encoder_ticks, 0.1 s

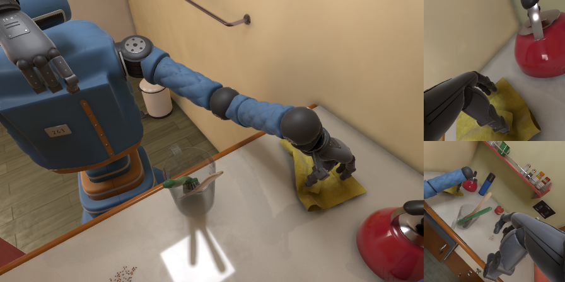R joints 146 6 -75 88 -80 94 -111, 409 80 315, 0 0 -100, 94 35 0, 28, tips 17 16 108, 27 77 109, 6 44 75, -13 40 66. L joints 82 37 -25 58 3 -109 64, 648 574 49, 0 0 -100, -10 -100 0, 72, tips 17 -2 126, 27 -88 125, 6 -92 125, -17 -92 121. Torso joints 232. Camera 897 199 602, -64 22 -74, 38 92 -5
3708,2112,1199,3050,1136,3122,779,28,17,16,108,27,77,109,6,44,75,-13,40,66,2982,2473,1768,2703,2081,804,2776,72,17,-2,126,27,-88,125,6,-92,125,-17,-92,121,232

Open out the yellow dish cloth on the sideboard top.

3709,2111,1200,3048,1137,3123,779,28,17,16,108,27,77,109,6,44,74,-13,41,66,2958,2517,1780,2760,2113,791,2751,59,17,-5,124,26,-78,125,6,-80,125,-16,-81,121,232
